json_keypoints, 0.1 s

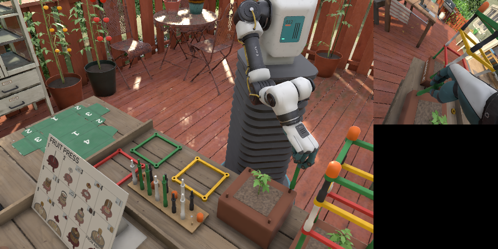R 595 -136 257, 2 2 -100, 87 49 2, 5, tips 15 37 124, 24 57 125, 6 56 125, -10 43 56, -22 42 51. Base. Camera 1189 -558 869, -80 8 -59, 10 99 0
{"arm": {"points": [592.5, -138.4, 377.1, 583.8, -142.6, 256.9, 605.4, -130.4, 257.4], "thumb": [15.4, 36.6, 124.3], "index": [24.2, 57.1, 125.3], "middle": [5.8, 55.6, 125.4], "ring": [-10.0, 42.7, 56.0], "little": [-21.9, 41.7, 51.2]}, "base": [0.0, 0.0, 0.000]}

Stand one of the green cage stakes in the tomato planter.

{"arm": {"points": [592.4, -138.5, 377.0, 585.7, -141.4, 256.8, 603.1, -131.6, 257.3], "thumb": [17.1, 47.8, 120.5], "index": [22.4, 50.1, 122.5], "middle": [5.8, 51.0, 123.2], "ring": [-10.4, 42.4, 56.2], "little": [-21.3, 41.1, 51.2]}, "base": [-0.1, -0.2, 0.000]}
